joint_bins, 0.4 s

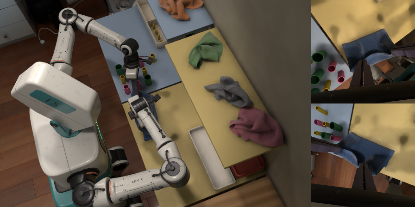R joints 100 13 -96 113 96 -63 93, 317 94 139, -3 34 -94, 10 -93 -34, 3. L joints 112 67 -115 121 -67 73 -155, 346 217 129, -13 -32 -94, -36 -87 34, 4. Torso joints 302. Base. Camera 267 -600 1515, 9 46 -88, 93 -35 -9

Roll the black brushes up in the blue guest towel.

128 127 130 127 132 125 126 0 129 130 129 130 130 130 129 0 128 128 128 128
